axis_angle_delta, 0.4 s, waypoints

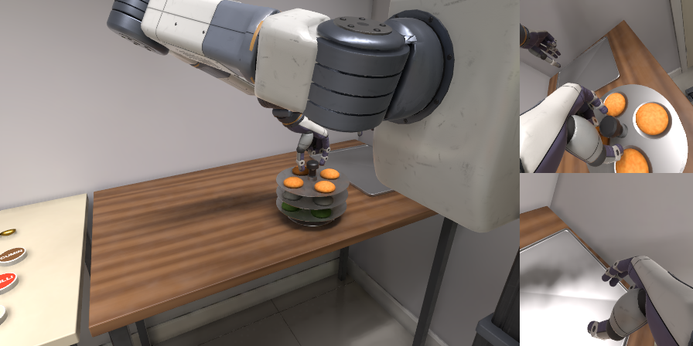R 590 -328 154, 0 0 -100, 17 -99 0, 66, tips 15 6 124, 24 87 126, 6 87 125, -10 40 66, -21 39 59. L 433 11 155, 0 1 -100, -11 99 1, 35, tips 15 -12 124, 15 -81 126, 7 -43 75, -10 -40 66, -22 -39 59. Base. Camera -208 463 484, 83 -38 -42, -43 -90 -3

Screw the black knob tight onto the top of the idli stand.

right position: 0.0 0.0 0.0; gripper: 6.6; thumb: 0.0 0.0 0.0; index: 0.0 0.0 0.0; middle: 0.0 0.1 0.0; ring: 0.0 0.0 0.0; little: 0.0 0.0 -0.1
left position: -0.2 0.0 0.0; rotation: 0.00 0.00 1.00 27.4; gripper: 3.5; thumb: 0.0 0.0 0.0; index: 0.0 0.0 0.0; middle: 0.0 0.0 0.0; ring: 0.0 0.0 0.0; little: 0.0 0.0 0.0
base: 0.0 0.0 0.0
